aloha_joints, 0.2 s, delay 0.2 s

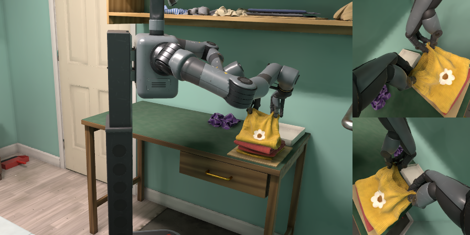R joints 52 54 -48 102 89 -63 -27, 582 -89 204, 1 0 -100, 24 97 0, 0, tips 15 43 121, 24 57 124, 6 60 125, -13 52 121. L joints 77 39 -87 121 43 -97 120, 499 -12 200, 1 0 -100, -94 -34 -1, 0, tips 19 -42 122, 25 -59 125, 6 -58 125, -13 -52 121. Torso joints 717. Base. Camera -117 -1508 637, 16 94 -29, 99 -16 3
[1.338, 0.685, -1.511, 2.114, 0.759, -1.689, 2.094, 0.00, 0.019, -0.042, 0.122, 0.025, -0.059, 0.125, 0.006, -0.058, 0.125, -0.013, -0.052, 0.121, 0.902, 0.938, -0.844, 1.782, 1.557, -1.098, -0.475, 0.00, 0.015, 0.043, 0.121, 0.024, 0.057, 0.124, 0.006, 0.060, 0.125, -0.013, 0.052, 0.121, 0.717, 0.000, 0.000, 0.000]

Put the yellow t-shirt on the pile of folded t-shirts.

[1.304, 0.710, -1.542, 2.084, 0.708, -1.631, 2.074, 0.00, 0.021, -0.065, 0.110, 0.023, -0.040, 0.117, 0.006, -0.049, 0.120, -0.013, -0.052, 0.121, 0.912, 0.869, -0.878, 1.707, 1.521, -1.075, -0.494, 0.00, 0.020, 0.066, 0.110, 0.024, 0.041, 0.117, 0.006, 0.051, 0.120, -0.013, 0.052, 0.121, 0.717, 0.000, 0.000, 0.000]
